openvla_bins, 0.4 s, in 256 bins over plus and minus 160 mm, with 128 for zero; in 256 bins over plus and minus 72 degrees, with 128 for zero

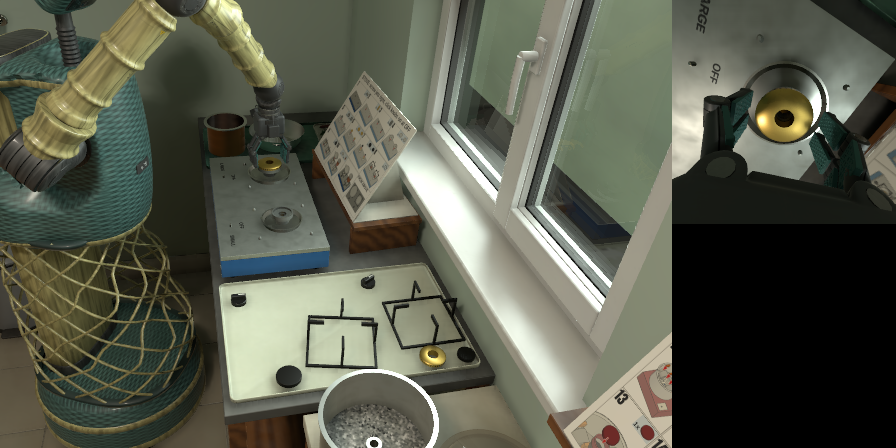R -202 -198 1782, -6 82 57, 92 -18 35, 84. Base. Camera 1006, 5 -82 -57

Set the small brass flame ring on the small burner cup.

153 122 80 128 129 129 161 128 128 128
